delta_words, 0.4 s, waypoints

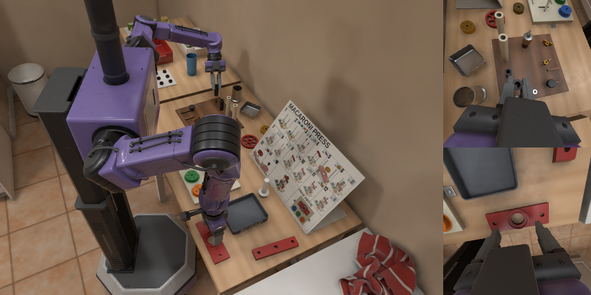R 15 976 508, 0 100 0, 43 0 -90, 75. L 20 927 1237, 10 76 -64, -99 1 -14, 18. Base. Camera 1825, 4 74 67, 100 -5 0

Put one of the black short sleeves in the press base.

R right 0 L left 13 up 85 near 151 cw 17 close 18
